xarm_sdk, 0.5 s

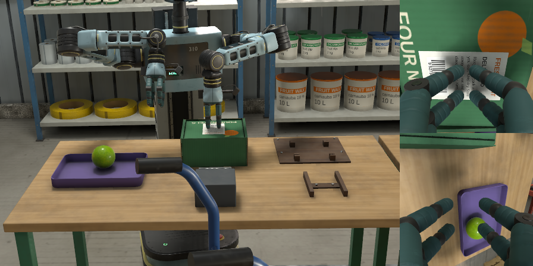R 407 -150 198, 44 -12 -89, 87 -20 45, 30, tips 19 -23 131, 19 23 131, -19 23 132, -19 -23 131. L 474 39 124, 3 0 -100, 98 -20 4, 5, tips 19 11 132, 19 -10 131, -19 -11 132, -19 12 132. Base. Camera 2231 -319 792, -92 16 -36, 18 98 -3
right.set_servo_cartesian([406.8, -150.4, 197.8, 153.0, 1.1, 76.5])
right.set_gripper_position(227)
right.move_thumb(18.7, -23.2, 131.2)
right.move_index(18.6, 22.8, 131.5)
right.move_middle(-18.6, 22.8, 131.5)
right.move_ring(-18.6, -23.5, 130.8)
left.set_servo_cartesian([474.1, 38.9, 124.2, 178.0, -0.1, 78.4])
left.set_gripper_position(37)
left.move_thumb(18.5, 10.7, 131.5)
left.move_index(18.6, -10.3, 131.2)
left.move_middle(-18.6, -10.6, 131.6)
left.move_ring(-18.6, 11.7, 131.8)
base.move(0.0, 0.0, 0.0)

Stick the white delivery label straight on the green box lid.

right.set_servo_cartesian([407.7, -150.7, 196.8, 153.1, 1.1, 76.5])
right.set_gripper_position(229)
right.move_thumb(18.7, -23.1, 131.2)
right.move_index(18.6, 22.9, 131.4)
right.move_middle(-18.6, 22.9, 131.5)
right.move_ring(-18.6, -23.4, 130.9)
left.set_servo_cartesian([470.7, 39.6, 118.9, 178.4, -0.1, 78.4])
left.set_gripper_position(31)
left.move_thumb(18.5, 10.3, 131.3)
left.move_index(18.6, -10.3, 130.9)
left.move_middle(-18.6, -11.0, 131.8)
left.move_ring(-18.6, 9.8, 131.1)
base.move(0.0, 0.2, 0.0)
